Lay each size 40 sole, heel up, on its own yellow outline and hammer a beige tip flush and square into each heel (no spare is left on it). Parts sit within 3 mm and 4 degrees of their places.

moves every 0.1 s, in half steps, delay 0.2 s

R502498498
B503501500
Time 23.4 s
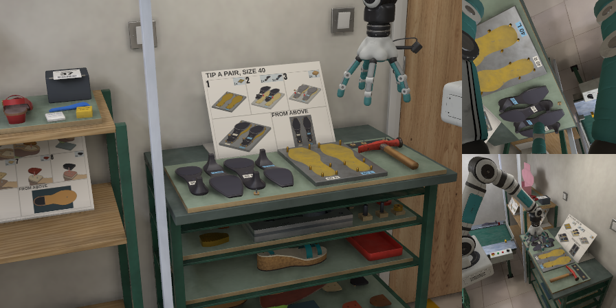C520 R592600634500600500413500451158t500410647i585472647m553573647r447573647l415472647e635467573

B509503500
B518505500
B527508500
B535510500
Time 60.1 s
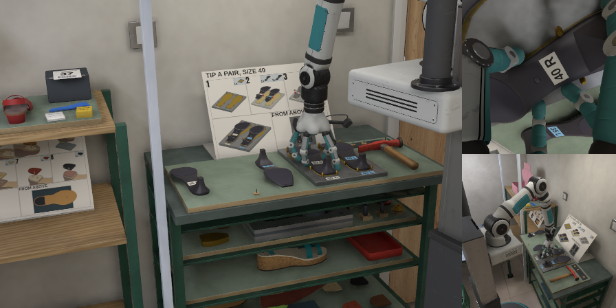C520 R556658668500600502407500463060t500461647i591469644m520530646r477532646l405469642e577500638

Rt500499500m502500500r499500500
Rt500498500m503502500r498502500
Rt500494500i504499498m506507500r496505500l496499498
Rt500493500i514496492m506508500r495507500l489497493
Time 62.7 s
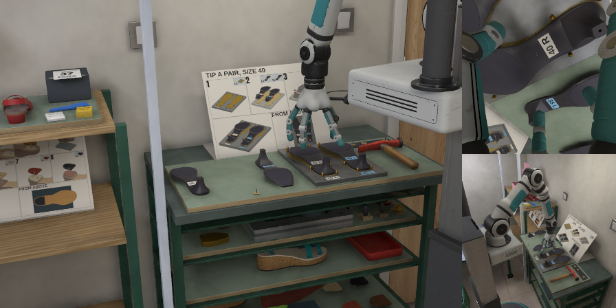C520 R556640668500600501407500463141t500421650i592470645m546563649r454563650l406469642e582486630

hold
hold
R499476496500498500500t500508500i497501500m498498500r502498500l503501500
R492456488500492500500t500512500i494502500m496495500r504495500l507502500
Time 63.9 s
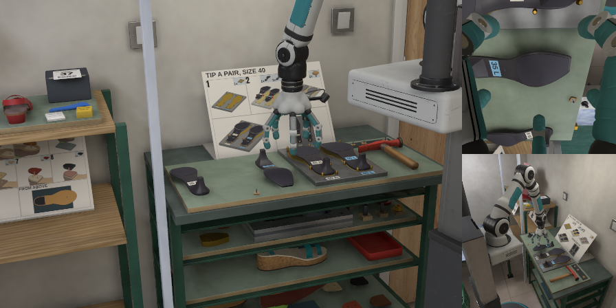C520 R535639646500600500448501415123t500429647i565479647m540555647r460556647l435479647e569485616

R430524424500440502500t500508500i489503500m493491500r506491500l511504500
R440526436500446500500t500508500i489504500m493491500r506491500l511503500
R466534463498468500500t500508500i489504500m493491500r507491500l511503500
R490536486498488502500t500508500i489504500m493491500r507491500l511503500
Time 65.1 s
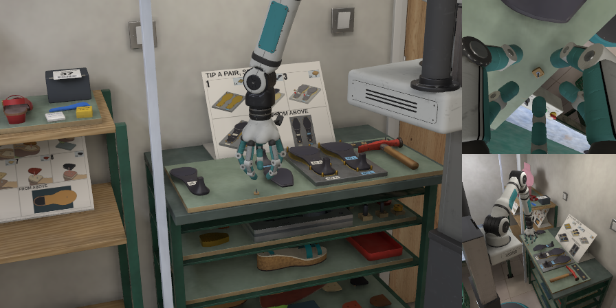C520 R516650626500600499502499400052t500463646i531490646m519526646r481527647l469490646e555495608

Rt500502500i500500501m501501500r499500500l500500501
Rt500505499i496501499m498497499r502497499l504501499
Rt500497503i511497505m507510505r493510505l489496505
Rm504506503r496506503
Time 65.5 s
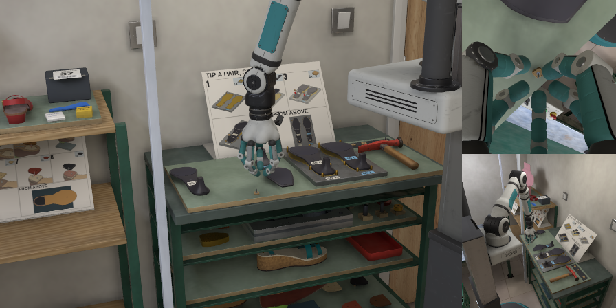C520 R516650626500600499502499400033t500471645i521493644m513518643r487518643l479493644e555495608

Ri507498502
hold
hold
R490512500500502500500
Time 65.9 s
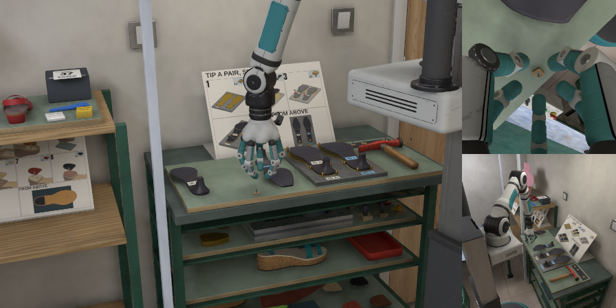C520 R516650626500600499502499400045t500469646i529491646m518525646r482524647l471490647e555495608

R478526500500506500500
R484538499
R496542499
R502536498
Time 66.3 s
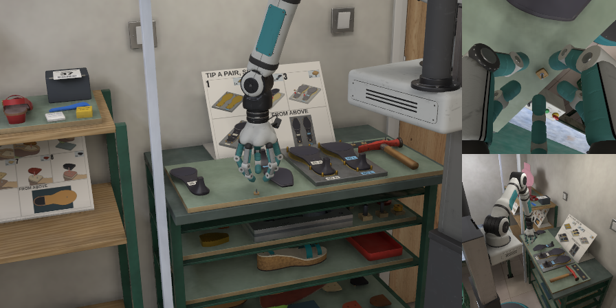C520 R512654626500600499500499400045t500469647i529491646m518525647r482525647l471490647e552500608

R504526499
R502512500
hold
hold
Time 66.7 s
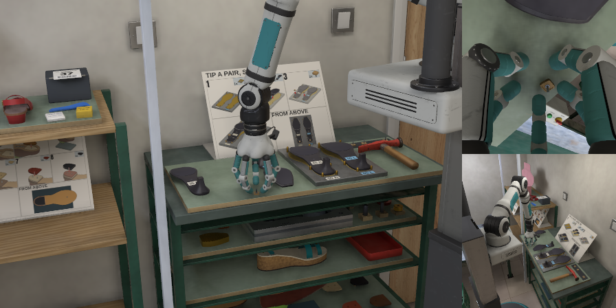C520 R512661626500600499500499400045t500469647i529491646m518525647r482525647l471490647e549505609

hold
Rt500503500i497501500m498497500r502497500l504501500
Rt500507500i494502500m496494500r504494500l505502500
Rt500510500i491503500l505502500
Rt500505500i495501500m497496500r503496500l506502500
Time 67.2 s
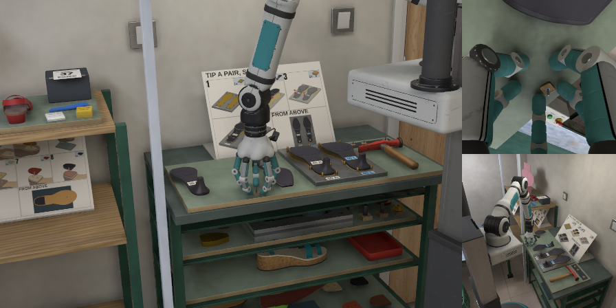C520 R512661626500600499499499400040t500472647i527491647m516522647r484522647l474491647e549505610

Rt500504500i495501500m497496500r503496500l506502500
Rt500502499i497501498m498497498r502497498l504501498
Rt500503499i496502498m497496498r503496498l504501498
Rt500503499i496501498l503501498
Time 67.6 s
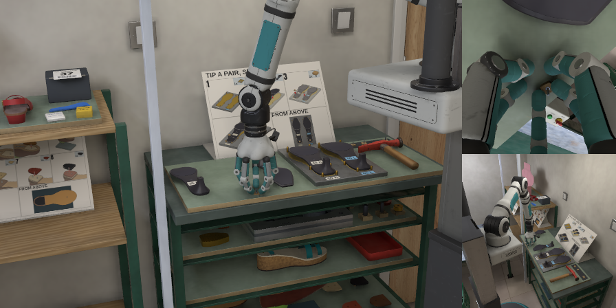C520 R512661626500600499500499400026t500480646i520493646m512517646r487517646l481494646e549505610

hold
Ri499500500
hold
hold
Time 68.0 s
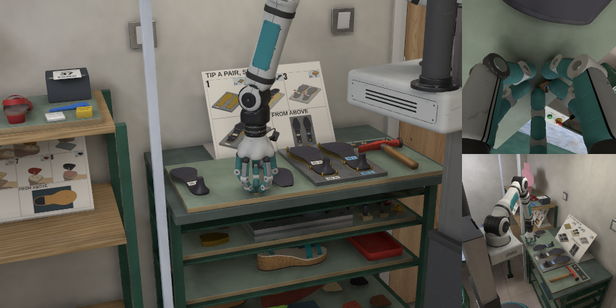C520 R512661626500600499500499400022t500482645i517494645m512515645r487515645l483494645e549505610

R502474498
R504452501504500501500
R499454514514502499500
R495472528523504496500
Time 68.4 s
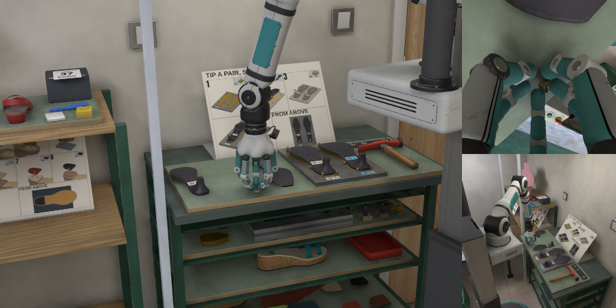C520 R512655627500600502499502400022t500482645i517494645m512515645r487515645l483494645e551501608

R488480534529504497500
R487484538533504498500
R489488541535504496500
R489492541535504496500
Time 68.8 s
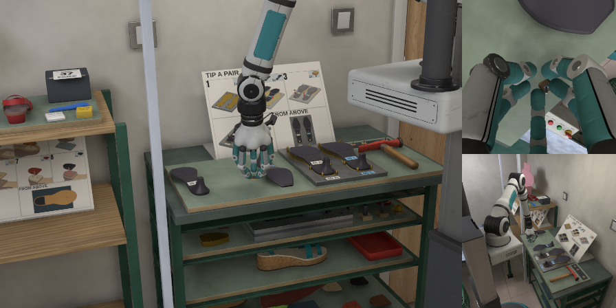C520 R510652634502598520497520402022t500482645i517494645m512515645r487515645l483494645e551499604

R487494546542504495500
R483494560552506495500
R479494569558508494500
R475494573562508495500
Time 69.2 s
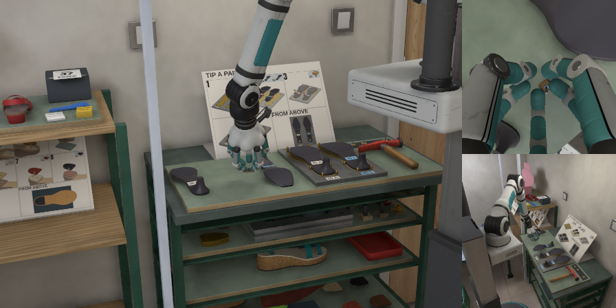C520 R507650646507587548495549413022t500482645i517494645m512515645r487515645l483494645e546504601

R476494573564506495500
R478494573564506493500
R481496572562506493500
R482504566558506494500
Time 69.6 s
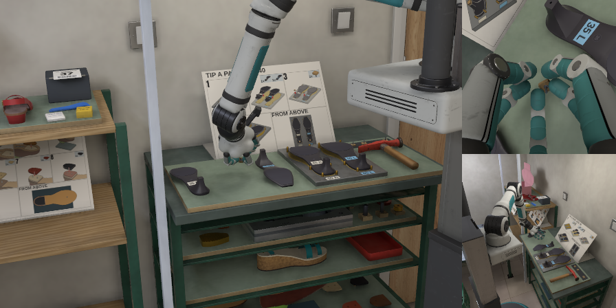C520 R501648663513557581494582443022t500482645i517494645m512515645r487515645l483494645e539522599

R486514552545506496500
R497528530527504497500
R504532509
hold
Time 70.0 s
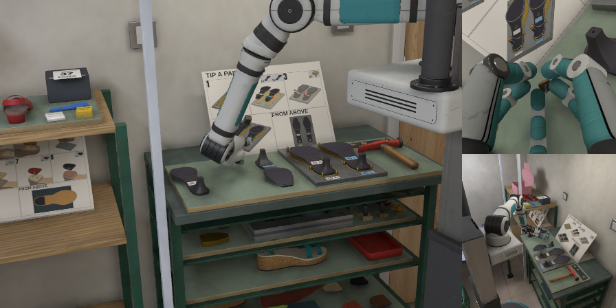C520 R497651674518529594495596471022t500482645i517494645m512515645r487515645l483494645e536544601

R504504499
hold
hold
hold
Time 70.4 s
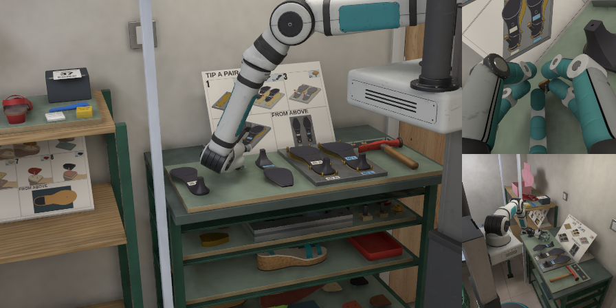C520 R497653674518528594495596473022t500482645i517494645m512515645r487515645l483494645e536548601

R497498485
R489500470t500498501i502500501m499501500r501501500l498499501
R488498455t500492501i507498501m503506501r498506501l493498501
R491496448t500488501i511497502m505509501r495509501l489497502
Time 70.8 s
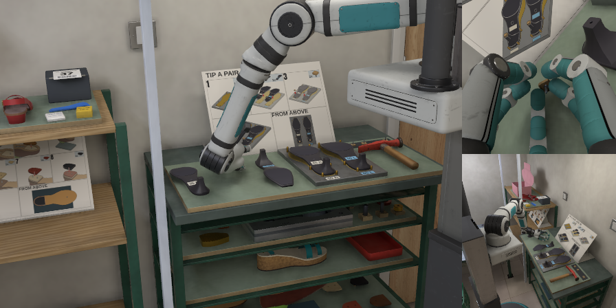C520 R496654670518528594495596472024t500481646i518494645m512516646r487515646l482494645e536548599

R493496448t500490500i510497501m506508501r494509501l490497501
R494494454
R497478471496500501500t500498500
R504464491485500503500
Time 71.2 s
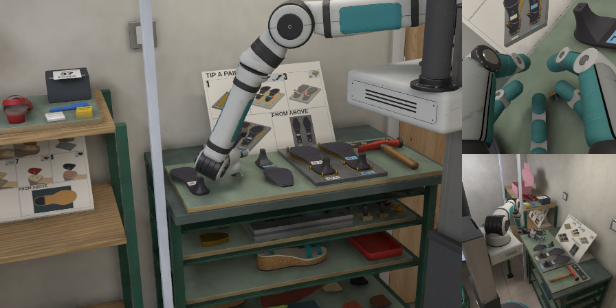C520 R494653660518528594495596472045t500470646i529491646m518524647r482525647l471491646e534547592

R510470510466500508500
R516486523450500509500
R519496530441502512500
R519498530437502513500
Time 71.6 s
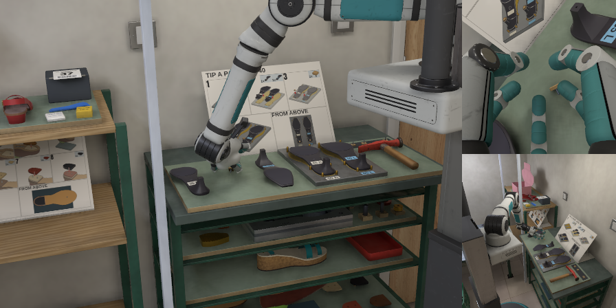C520 R495649662516549586491587452046t500469646i529491647m519525647r481525647l471491646e536530596

R519498530437500513500
R519498528439500511500
R516498525445500510500
R511500520452500509500
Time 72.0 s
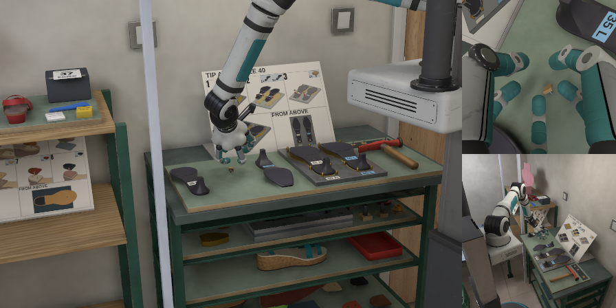C520 R499650667511583555485556419046t500469646i529491647m519525647r481525647l471491646e545514609

R509502518453500510500
R510506512456500508500
R506508509458500509500
R505510505460500507500
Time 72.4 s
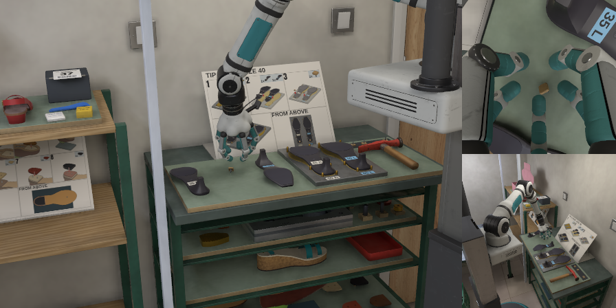C520 R500651670505597524482524405046t500469646i529491647m519525647r481525647l471491646e552512620

R504506503468500506500
R502504498479500506500
hold
hold
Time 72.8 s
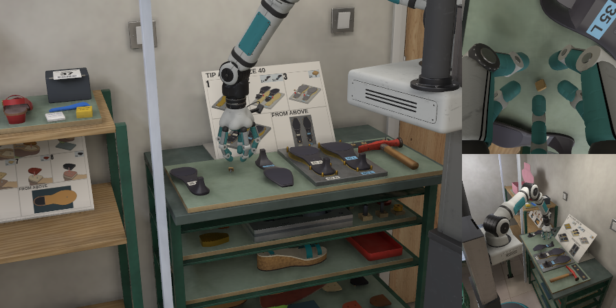C520 R500654671500600501481501402046t500469646i529491647m519525647r481525647l471491646e555515627

hold
R488502500
R474508499
R478522498500502500500
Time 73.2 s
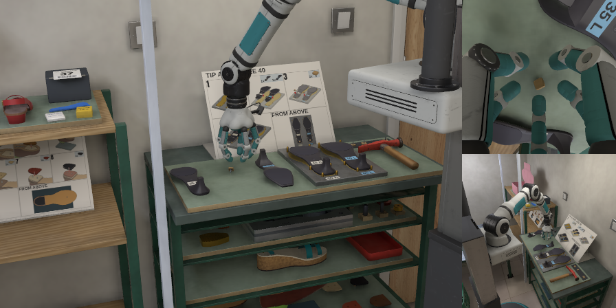C520 R499654670500600500481500402046t500469646i529491647m519525647r481525647l471491646e555517627

R492530499
R500530498
R502520498
R502510498
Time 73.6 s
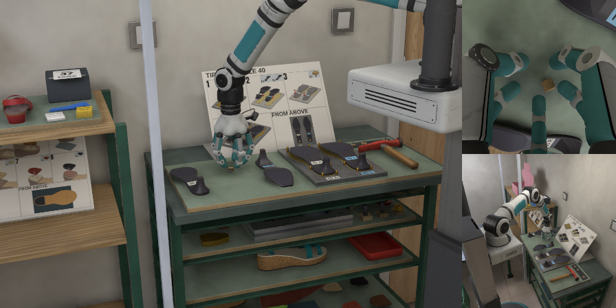C520 R496660670500600500480500402046t500469646i529491647m519525647r481525647l471491646e553523628

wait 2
R504498499
Rt500501500i498500500m498499500r501498500l501500500
Rt500505500i495501500m496496500r503495500l505501500
Rt500508500i492502500m495493500r505493500l508502500
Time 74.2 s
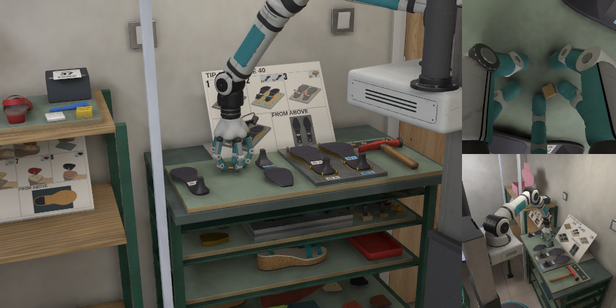C520 R496661670500600500480500402046t500469646i529491647m519525647r481525647l471491646e552524628

Rt500505500i495502500m497495500r504496500
Rt500505500i495502500m497495500r504495500l505502500
Rt500501500i499501499m498498499r502498499l501501499
Rt500503499i495502498m495495497r504495497l504502498
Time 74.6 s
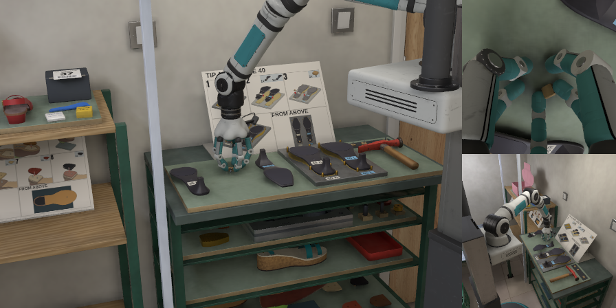C520 R496661670500600500480500402033t500476646i523492647m515519647r485520647l478492647e552524628

Rt500502498i495501497l504501497
Ri496501498
Rr504498498
Rl501500500
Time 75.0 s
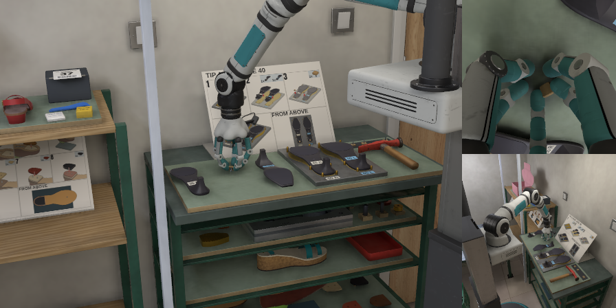C520 R496661670500600500480500402026t500479645i518494644m514515646r486516646l482494644e552524628

hold
hold
hold
hold
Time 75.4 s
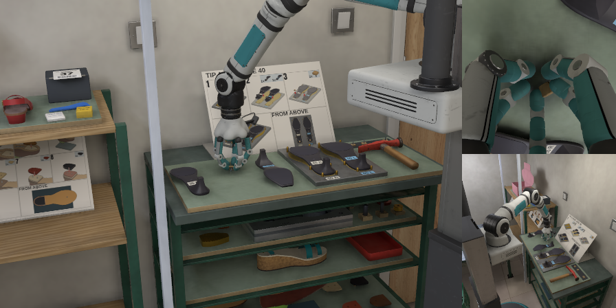C520 R496661670500600500480500402025t500480644i517494644m514515646r486515645l483494644e552524628

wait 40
R502474498
R507450497500502498500
R528436489508510491500
R555440479517520485500
R576454471525530476500
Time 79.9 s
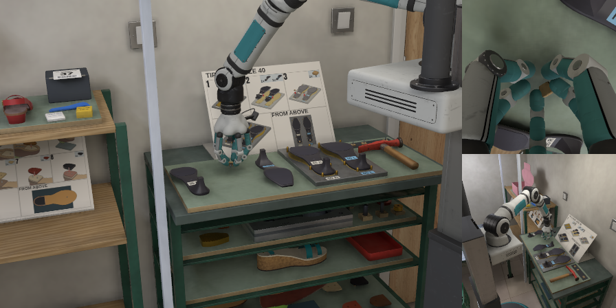C520 R497655670501600501479501402025t500480644i517494644m514515646r486515645l483494644e554516626

R592472466530536471500
R596482465532538469500
R596482465532538467500
R598482465532540467500
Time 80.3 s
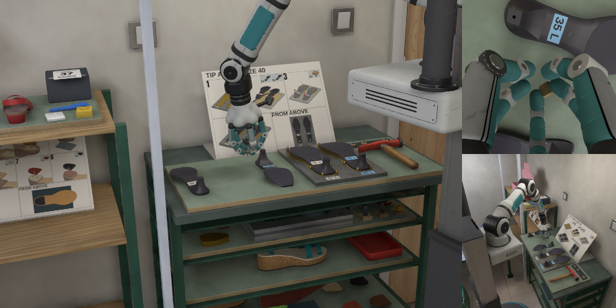C520 R514646664520596517460524412025t500480644i517494644m514515646r486515645l483494644e554505618

R598484465532540467500
R598484465532538467500
R598484467532538467500
R598484467532540467500
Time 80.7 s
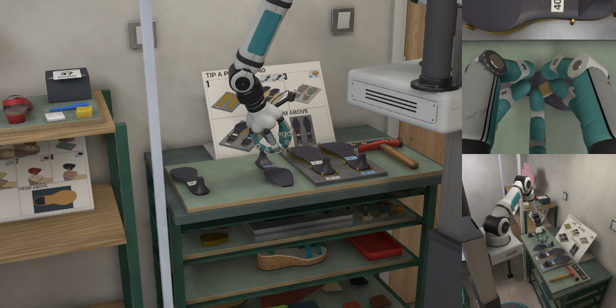C520 R535643657547583529446553435025t500480644i517494644m514515646r486515645l483494644e552504613

R598484467532540467500
R593484470532536469500
R584488473527532472500
R559504480518524481500
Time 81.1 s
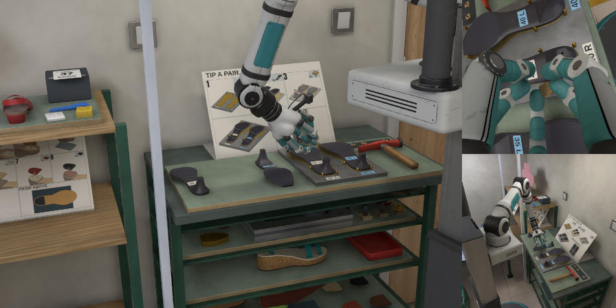C520 R556639651573562529447578466025t500480644i517494644m514515646r486515645l483494644e549508613

R530520489510512490500
R513518496
hold
hold
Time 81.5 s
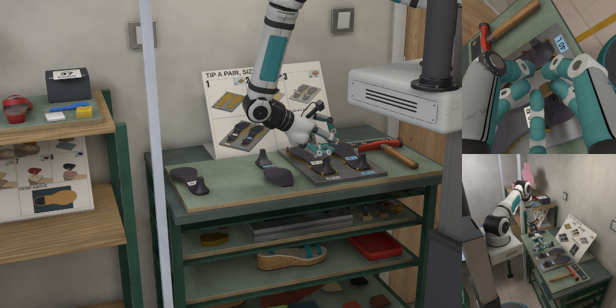C520 R566640647583550525453587484025t500480644i517494644m514515646r486515645l483494644e547514614

hold
hold
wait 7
R502498498500502500500
hold
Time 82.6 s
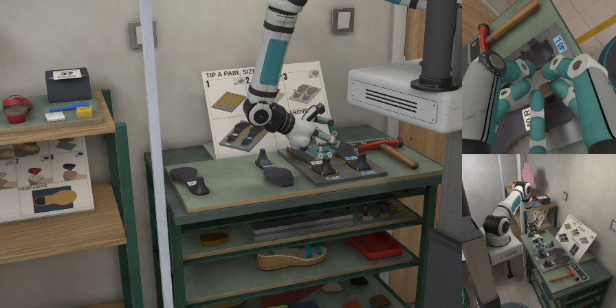C520 R566640647583550525453587483025t500480644i517494644m514515646r486515645l483494644e547514614

hold
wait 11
R493502503500502500500
R486504508500506500500
R489508506
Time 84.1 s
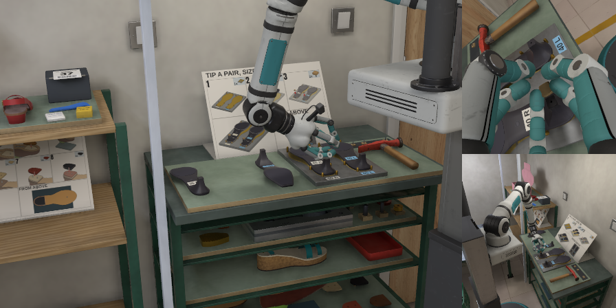C520 R566640647583550524453587484025t500480644i517494644m514515646r486515645l483494644e547515615

R495508503
R500506500
hold
hold
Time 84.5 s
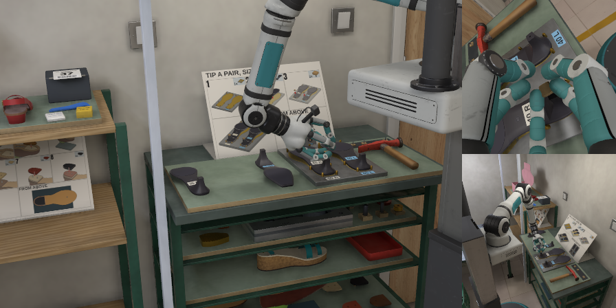C520 R564642648584549522453587485025t500480644i517494644m514515646r486515645l483494644e547518615

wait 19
R502500500
R502502500
R502502498
R504502499
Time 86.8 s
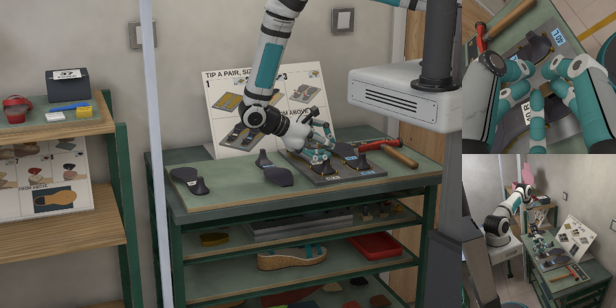C520 R563643648584549522453587485025t500480644i517494644m514515646r486515645l483494644e546518616

R504502499
R502504498
hold
hold
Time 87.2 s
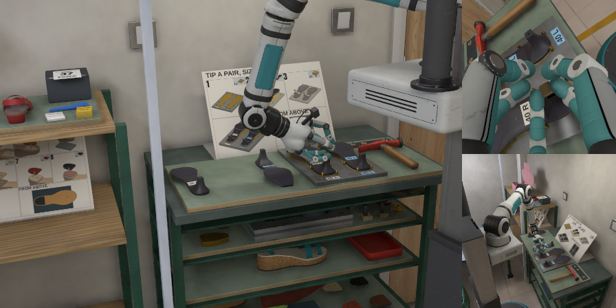C520 R563644648584550522453587485025t500480644i517494644m514515646r486515645l483494644e546519616

hold
R504500501
hold
hold
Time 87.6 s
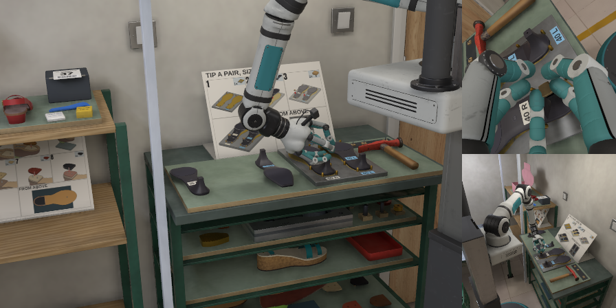C520 R563644648584549522453587485025t500480644i517494644m514515646r486515645l483494644e546519616

R502498498
hold
hold
hold
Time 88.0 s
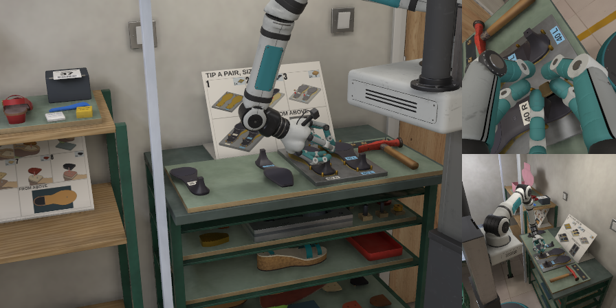C520 R563644648584549522453587485025t500480644i517494644m514515646r486515645l483494644e546519616

hold
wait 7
R502502498i501500500m497500498r503500499l499500500
R502506498t500496501i505498501m500504499r501504500l495499501
R502506500t500491502i510497502m503508501r497508501l490497502
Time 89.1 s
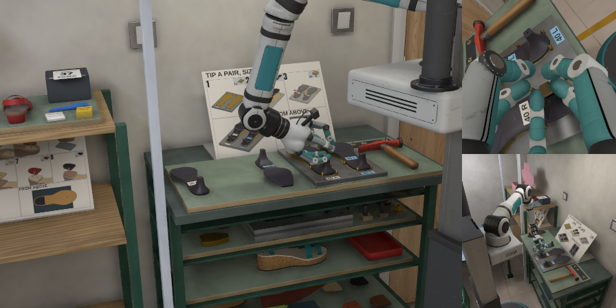C520 R563644648584549522453587485025t500480644i517494644m514515645r486515645l483494644e546519616

Rt500490502i511496503m504509502r496509502l489497503
R502496498m504508502r496508502
R502494498i504499501r498504501l496499501
R502492498m501502500
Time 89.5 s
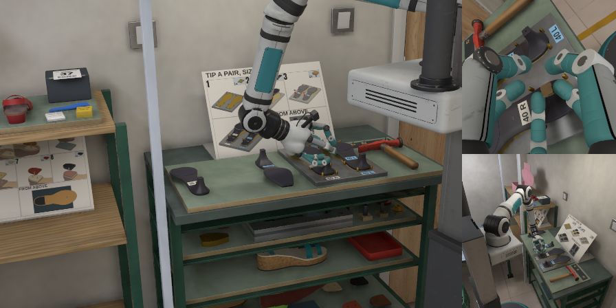C520 R563645648584549522453587485044t500470647i528491647m517523647r482524647l472491647e546520616

R504492501
R504488501
R504484499
R502478498
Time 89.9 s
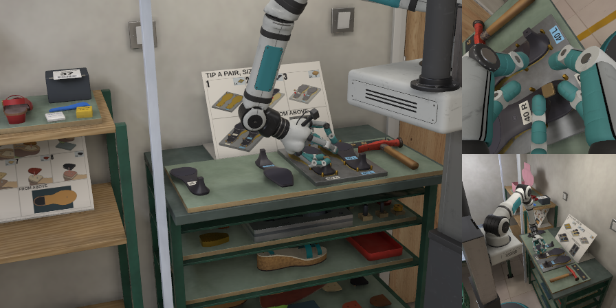C520 R564644648584550522453587485047t500469647i529491647m518525647r482525647l471491647e546519616

R502478498
R502486498
hold
hold
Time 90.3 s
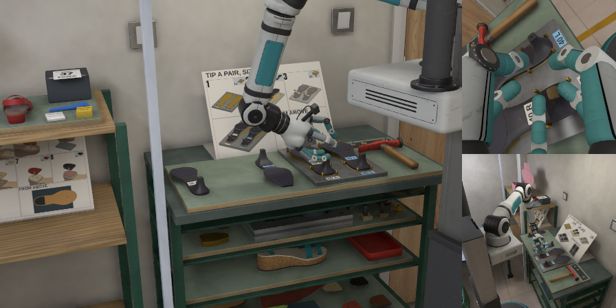C520 R564640648584550522453587485047t500469647i529491647m518525647r482525647l471491647e547515615

R502498500
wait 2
R506506501500508502500
R508516501500512502500
R508520501500510500500
